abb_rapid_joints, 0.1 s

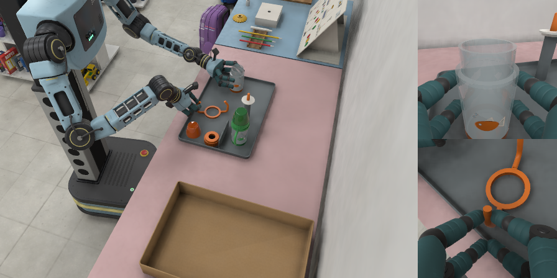R joints 16 29 -33 113 -140 71 -77, 485 -74 49, 39 46 -80, 51 -83 -22, 4, tips 19 -10 131, 19 10 131, -19 6 130, -19 -6 130. L joints 13 18 -28 83 -124 3 -124, 630 99 62, 89 -44 -12, -44 -90 0, 54, tips 19 34 131, 19 -36 131, -19 -35 131, -19 34 131. Torso joints 718. Base. Camera 707 -1052 1060, -11 63 -77, 99 15 -1
T_ROB_R: MoveAbsJ [16.0,29.3,-32.8,112.6,-139.8,70.6,-77.0], vmax, fine, tool0;
T_ROB_R: g_MoveTo 3.9;
T_ROB_R: Set_thumb [18.6,-9.6,131.2];
T_ROB_R: Set_index [18.6,10.4,131.4];
T_ROB_R: Set_middle [-18.6,5.9,130.1];
T_ROB_R: Set_ring [-18.6,-5.9,130.1];
T_ROB_L: MoveAbsJ [12.6,18.2,-28.3,83.0,-124.3,3.4,-124.0], vmax, fine, tool0;
T_ROB_L: g_MoveTo 54.2;
T_ROB_L: Set_thumb [18.6,34.5,131.0];
T_ROB_L: Set_index [18.6,-35.9,131.2];
T_ROB_L: Set_middle [-18.6,-34.7,131.2];
T_ROB_L: Set_ring [-18.6,34.2,131.2];
Set_torso [718.3];
Set_base [0.0,0.0,0.0];

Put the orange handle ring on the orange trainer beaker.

T_ROB_R: MoveAbsJ [16.4,29.2,-32.7,113.1,-139.7,71.4,-76.6], vmax, fine, tool0;
T_ROB_R: g_MoveTo 0.0;
T_ROB_R: Set_thumb [18.6,1.8,125.4];
T_ROB_R: Set_index [18.6,-7.2,122.5];
T_ROB_R: Set_middle [-18.6,-7.3,122.7];
T_ROB_R: Set_ring [-18.6,7.3,122.7];
T_ROB_L: MoveAbsJ [12.2,17.5,-27.2,83.7,-124.9,4.4,-124.2], vmax, fine, tool0;
T_ROB_L: g_MoveTo 38.4;
T_ROB_L: Set_thumb [18.6,23.1,129.3];
T_ROB_L: Set_index [18.6,-17.6,128.4];
T_ROB_L: Set_middle [-18.6,-17.4,128.4];
T_ROB_L: Set_ring [-18.6,17.0,128.4];
Set_base [0.1,-0.2,0.0];
